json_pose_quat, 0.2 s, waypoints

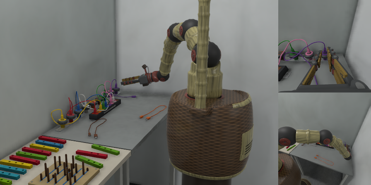R 789 -455 93, 94 22 -25, 23 -97 1, 20. Base. Camera -596 1581 734, 51 -81 -28, -85 -53 0
{"arm": {"position": [0.789, -0.455, 0.093], "rotation": [0.068, -0.786, -0.093, -0.608], "gripper": 0.020}, "base": [0.000, 0.000, 0.000]}

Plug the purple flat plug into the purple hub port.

{"arm": {"position": [0.764, -0.458, 0.114], "rotation": [0.060, -0.852, -0.103, -0.509], "gripper": 0.029}}
